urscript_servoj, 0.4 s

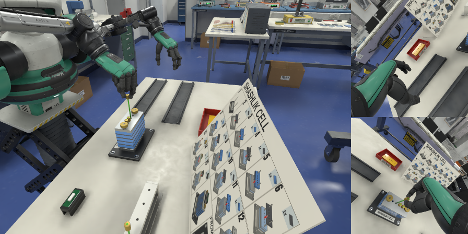R joints 139 34 -108 126 82 -71 86, 420 -14 194, 1 -1 -100, 99 14 1, 1, tips 15 36 124, 16 59 126, 6 45 64, -10 42 57, -21 40 53. L joints 107 98 -81 131 87 -70 23, 415 321 182, 0 0 -100, -98 21 0, 77, tips 15 -1 124, 24 -93 125, 7 -93 126, -10 -40 66, -22 -39 59. Torso joints 230. Base. Camera 777 -516 496, -30 78 -54, 93 36 0
servoj([2.4199, 0.5875, -1.8819, 2.1992, 1.4359, -1.2411, 1.5070]) # right
rq_move(253) # right
set_thumb([0.015, 0.036, 0.124]) # right
set_index([0.016, 0.059, 0.126]) # right
set_middle([0.006, 0.045, 0.064]) # right
set_ring([-0.010, 0.042, 0.057]) # right
set_little([-0.021, 0.040, 0.053]) # right
servoj([1.8645, 1.7068, -1.4051, 2.2864, 1.5256, -1.2237, 0.4048]) # left
rq_move(51) # left
set_thumb([0.015, -0.001, 0.124]) # left
set_index([0.024, -0.093, 0.125]) # left
set_middle([0.007, -0.093, 0.126]) # left
set_ring([-0.010, -0.040, 0.066]) # left
set_little([-0.022, -0.039, 0.059]) # left
set_torso([0.230])
set_base([0.000, 0.000, 0.0000])

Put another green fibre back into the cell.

servoj([2.3837, 0.5786, -1.9117, 2.2200, 1.3707, -1.2235, 1.5514]) # right
rq_move(255) # right
set_thumb([0.015, 0.044, 0.122]) # right
set_index([0.017, 0.051, 0.123]) # right
set_little([-0.021, 0.041, 0.052]) # right
set_thumb([0.015, 0.000, 0.124]) # left
set_ring([-0.010, -0.041, 0.065]) # left
set_little([-0.021, -0.039, 0.059]) # left
set_base([0.000, 0.000, 0.0005])
